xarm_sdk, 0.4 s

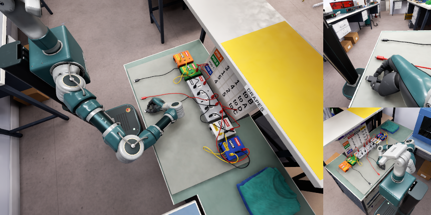R 331 -223 847, -66 5 -75, 6 100 0, 3, tips 16 34 124, 17 60 126, 6 44 66, -10 41 58, -22 41 53. Base. Camera 325 -592 1723, 9 37 -92, 93 -35 -5
arm.set_servo_cartesian([331.2, -223.1, 847.2, 179.7, -41.7, 176.5])
arm.set_gripper_position(31)
arm.move_thumb(16.1, 33.6, 123.7)
arm.move_index(16.8, 60.0, 125.9)
arm.move_middle(6.2, 44.1, 65.6)
arm.move_ring(-9.8, 41.2, 57.8)
arm.move_little(-21.6, 40.8, 52.7)
base.move(0.0, 0.0, 0.0)

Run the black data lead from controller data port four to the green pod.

arm.set_servo_cartesian([351.6, -212.3, 895.1, 180.6, -32.7, 167.5])
arm.set_gripper_position(0)
arm.move_thumb(16.1, 39.6, 122.7)
arm.move_index(16.8, 52.0, 123.9)
arm.move_middle(6.2, 45.1, 63.2)
arm.move_ring(-9.8, 42.1, 56.0)
arm.move_little(-21.5, 41.4, 51.2)
base.move(-0.1, 0.0, 0.0)
